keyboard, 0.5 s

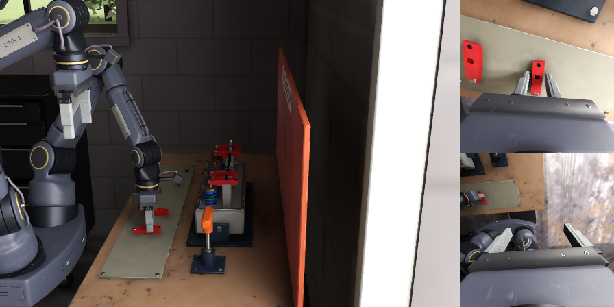R -322 301 1104, 0 100 0, -4 0 -100, 110. L -244 713 1473, -1 100 0, 11 0 -99, 33. Base. Camera 738, 0 32 95, 100 1 0

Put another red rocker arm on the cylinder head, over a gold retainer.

L> f4 x33
